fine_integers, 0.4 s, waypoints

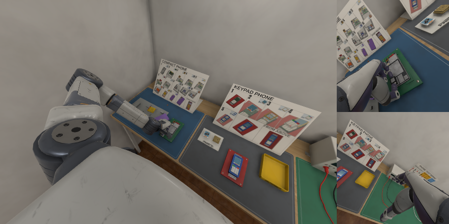R 405 -425 1266, 0 0 -100, 100 0 0, 96, tips 15 -12 123, 21 106 124, 4 106 125, -13 107 122, -28 104 102. L 402 301 870, 0 0 -100, -100 -7 0, 10, tips 18 -29 107, 18 -64 108, 7 -45 64, -10 -41 58, -21 -41 52. Head 39 50. Camera 110 48 1541, 50 40 -77, 62 -78 0
40475,-42500,126611,22203,22225,0,9600,1493,-1203,12307,2111,10565,12424,394,10633,12532,-1255,10668,12163,-2814,10436,10223,40166,30128,87037,-22939,21455,-47,1049,1783,-2874,10671,1778,-6361,10846,670,-4486,6425,-1027,-4139,5794,-2148,-4119,5233,6727,8730

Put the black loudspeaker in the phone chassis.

40479,-42503,126607,22203,22225,-2,9600,1492,-1200,12307,2113,10562,12425,393,10631,12533,-1256,10666,12164,-2814,10434,10224,40151,29918,86591,-23011,21522,-163,0,1731,-3157,10463,1867,-5827,10581,667,-4494,6426,-1046,-4157,5786,-2090,-4075,5247,6723,8730
